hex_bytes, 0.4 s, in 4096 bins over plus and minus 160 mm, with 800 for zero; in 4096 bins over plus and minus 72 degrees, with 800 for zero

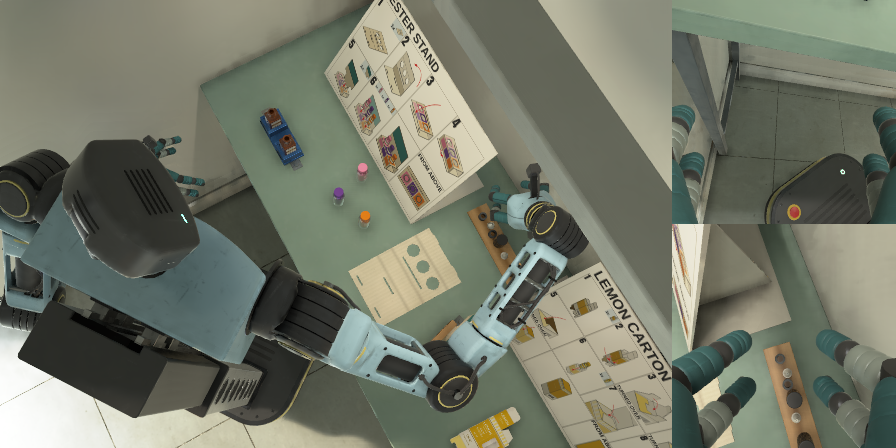R 346 1173 349, -9 85 53, 99 1 17, 41, tips 19 -28 131, 19 29 131, -19 29 132, -19 -28 131. L -340 1369 478, 72 64 26, 49 -21 -85, 112, tips 19 66 131, 19 -66 131, -19 -66 131, -19 66 131. Base. Camera 2177, 0 97 24, 100 0 0

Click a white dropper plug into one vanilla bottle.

67380EA7E800800800A2E800800800800800800800800800800800800800800800800800800000800800800800800800800800800800800800800800800
